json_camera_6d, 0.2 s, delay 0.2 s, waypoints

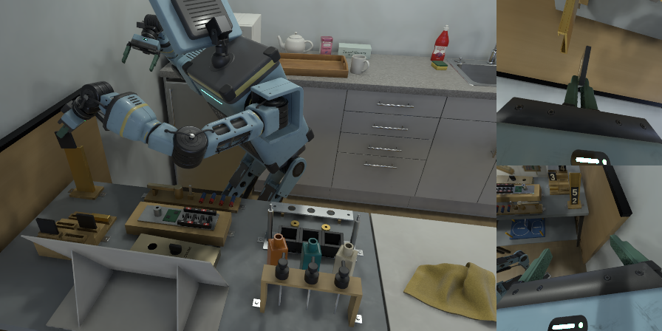R -468 -430 1519, -28 93 -25, -96 -29 -1, 110. L -590 -105 1140, -73 49 48, -18 54 -82, 7. Base. Camera 816, 1 -84 -55
{"right": {"position": [-0.468, -0.430, 1.519], "rotation": [0.084, -0.233, -0.969, -0.958, -0.287, -0.013], "gripper": 0.110}, "left": {"position": [-0.590, -0.105, 1.140], "rotation": [0.657, 0.689, 0.306, -0.181, 0.538, -0.823], "gripper": 0.007}, "base": [0.000, 0.000, 0.000]}

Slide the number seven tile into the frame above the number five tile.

{"right": {"position": [-0.468, -0.430, 1.519], "rotation": [0.084, -0.234, -0.969, -0.958, -0.287, -0.013], "gripper": 0.110}, "left": {"position": [-0.594, -0.128, 1.182], "rotation": [0.656, 0.690, 0.306, -0.182, 0.538, -0.823], "gripper": 0.000}, "base": [0.000, 0.000, 0.000]}
